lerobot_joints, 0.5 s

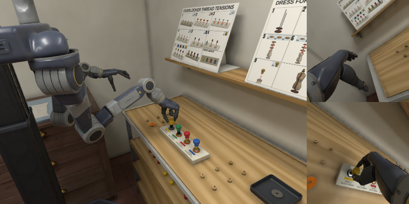R joints -64 31 50 88 -38 -73 21, 522 -38 86, -1 -1 -100, 98 -19 -1, 12, tips 16 28 124, 16 65 125, 7 44 63, -10 41 57, -21 41 52. L joints 22 -7 30 127 52 -72 -43, 399 351 201, 50 -1 -87, -87 0 -50, 96, tips 15 12 123, 21 -106 124, 4 -106 125, -13 -107 122, -28 -104 102. Torso joints 588. Base. Camera 93 -819 589, 36 84 -41, 90 -43 -8
{"right_j1.pos": -63.9, "right_j2.pos": 31.5, "right_j3.pos": 50.2, "right_j4.pos": 88.1, "right_j5.pos": -38.1, "right_j6.pos": -73.4, "right_j7.pos": 20.7, "right_grip.pos": 12, "right_thumb_x.pos": 15.8, "right_thumb_y.pos": 28.4, "right_thumb_z.pos": 124.4, "right_index_x.pos": 15.7, "right_index_y.pos": 65.5, "right_index_z.pos": 124.9, "right_middle_x.pos": 6.8, "right_middle_y.pos": 44.4, "right_middle_z.pos": 63.4, "right_ring_x.pos": -9.8, "right_ring_y.pos": 41.0, "right_ring_z.pos": 57.2, "right_little_x.pos": -21.4, "right_little_y.pos": 40.8, "right_little_z.pos": 51.7, "left_j1.pos": 21.9, "left_j2.pos": -6.9, "left_j3.pos": 29.6, "left_j4.pos": 127.2, "left_j5.pos": 51.5, "left_j6.pos": -72.0, "left_j7.pos": -43.2, "left_grip.pos": 100, "left_thumb_x.pos": 15.0, "left_thumb_y.pos": 12.0, "left_thumb_z.pos": 123.1, "left_index_x.pos": 21.1, "left_index_y.pos": -105.7, "left_index_z.pos": 124.2, "left_middle_x.pos": 4.0, "left_middle_y.pos": -106.2, "left_middle_z.pos": 125.3, "left_ring_x.pos": -12.5, "left_ring_y.pos": -106.9, "left_ring_z.pos": 121.6, "left_little_x.pos": -28.2, "left_little_y.pos": -104.4, "left_little_z.pos": 102.2, "t1.pos": 588.0, "forward.pos": 0.0, "left.pos": 0.0, "turn_left.pos": 0.0}

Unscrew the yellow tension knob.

{"right_j1.pos": -41.9, "right_j2.pos": 32.2, "right_j3.pos": 45.0, "right_j4.pos": 84.7, "right_j5.pos": 6.8, "right_j6.pos": -85.1, "right_j7.pos": -52.7, "right_grip.pos": 0, "right_thumb_x.pos": 16.5, "right_thumb_y.pos": 45.6, "right_thumb_z.pos": 119.5, "right_index_x.pos": 17.6, "right_index_y.pos": 50.0, "right_index_z.pos": 120.1, "right_middle_x.pos": 6.8, "right_middle_y.pos": 44.8, "right_middle_z.pos": 62.6, "right_ring_x.pos": -10.4, "right_ring_y.pos": 41.4, "right_ring_z.pos": 56.8, "right_little_x.pos": -21.5, "right_little_y.pos": 42.0, "right_little_z.pos": 50.6, "left_j1.pos": 21.9, "left_j2.pos": -7.0, "left_j3.pos": 29.6, "left_j4.pos": 127.1, "left_j5.pos": 51.5, "left_j6.pos": -71.9, "left_j7.pos": -43.2, "left_grip.pos": 100, "left_thumb_x.pos": 15.0, "left_thumb_y.pos": 12.0, "left_thumb_z.pos": 123.1, "left_index_x.pos": 21.1, "left_index_y.pos": -105.7, "left_index_z.pos": 124.2, "left_middle_x.pos": 4.0, "left_middle_y.pos": -106.2, "left_middle_z.pos": 125.3, "left_ring_x.pos": -12.6, "left_ring_y.pos": -106.9, "left_ring_z.pos": 121.5, "left_little_x.pos": -28.2, "left_little_y.pos": -104.4, "left_little_z.pos": 102.2, "t1.pos": 588.4, "forward.pos": 0.0, "left.pos": 0.0, "turn_left.pos": 0.0}
